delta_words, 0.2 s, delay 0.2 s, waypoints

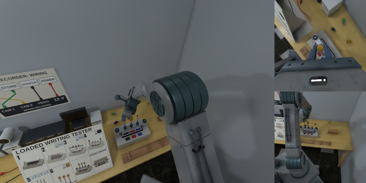R -87 590 457, -37 93 6, 17 0 99, 24. Base. Camera 1571, 0 63 78, 100 0 0

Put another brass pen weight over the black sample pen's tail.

R down 14 tipaway 0 close 10 B500500500
